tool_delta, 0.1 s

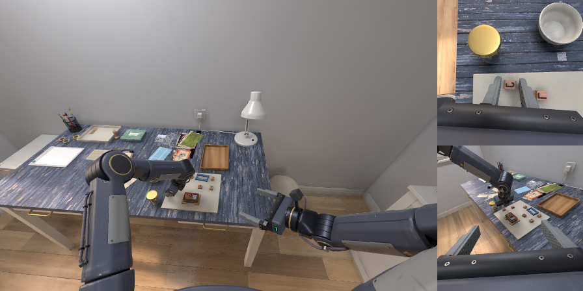R 114 526 319, -75 33 57, 62 6 78, 110. L -252 750 520, -49 87 10, 20 0 98, 31. Camera 796, 0 65 76, 100 0 0

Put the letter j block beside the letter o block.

R500500500500500500500 L496501508500500500500
